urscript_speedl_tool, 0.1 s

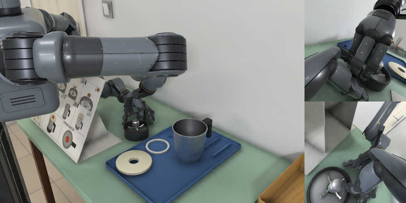R -89 561 982, -2 100 -1, -66 -1 75, 45, tips 17 17 124, 26 76 125, 6 81 125, -13 40 67. L -84 595 995, 0 53 -85, -100 9 5, 94, tips 17 7 123, 29 -103 124, 6 -103 125, -13 -40 67. Base. Camera 618, -2 45 89, 100 4 0

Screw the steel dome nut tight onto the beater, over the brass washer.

speedl(in_tool([0.000, -0.004, -0.020, 0.00, 0.00, 0.00]), a=5) # right
rq_move(142) # right
set_thumb([0.000, 0.000, 0.000]) # right
set_index([0.000, 0.000, 0.000]) # right
set_middle([0.000, -0.024, 0.003]) # right
set_ring([0.000, 0.000, 0.000]) # right
speedl(in_tool([-0.054, 0.005, -0.102, 0.01, -0.11, -0.02]), a=5) # left
rq_move(0) # left
set_thumb([-0.006, -0.011, 0.005]) # left
set_index([0.000, 0.000, 0.000]) # left
set_middle([0.000, 0.000, 0.000]) # left
set_ring([0.000, 0.000, 0.000]) # left
set_base([0.000, 0.000, 0.00])
